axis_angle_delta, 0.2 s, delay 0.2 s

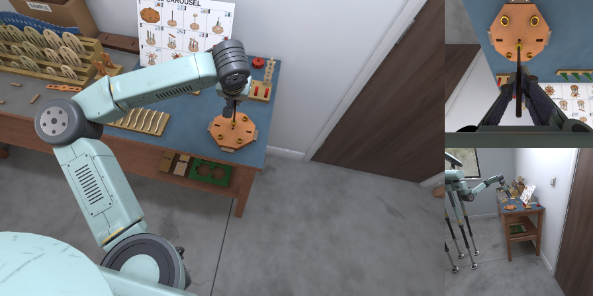R 733 -55 1013, 43 0 -91, 0 100 0, 6. Base. Camera 254 -129 1541, 50 12 -86, 24 -97 0

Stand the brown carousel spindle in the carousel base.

position: 0.0 0.0 -0.3; gripper: 0.0
base: 0.0 0.0 0.0
